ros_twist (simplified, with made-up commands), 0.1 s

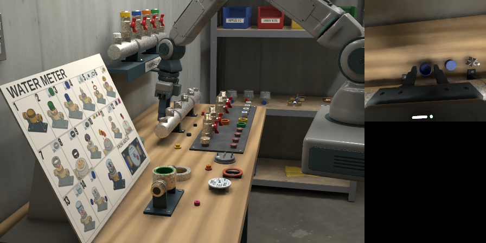R 660 -68 27, 14 3 -99, 16 -99 0, 44. Camera 54 1193 401, 38 -89 -27, -92 -39 -1

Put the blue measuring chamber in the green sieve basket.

twist: {linear: {x: 0.001, y: 0.002, z: -0.005}, angular: {x: 0.00, y: 0.00, z: 0.00}}
gripper: {position: 0.030}
